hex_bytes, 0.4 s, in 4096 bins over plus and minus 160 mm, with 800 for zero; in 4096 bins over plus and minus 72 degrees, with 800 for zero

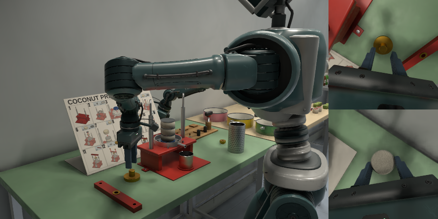R -61 466 1459, -44 90 0, 0 0 100, 56. L -118 421 949, 0 100 0, -27 0 -96, 38. Base. Camera 485, 0 24 97, 100 0 0

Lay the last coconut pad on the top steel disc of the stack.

8107D9766800800800837800800800800800800A76800800800
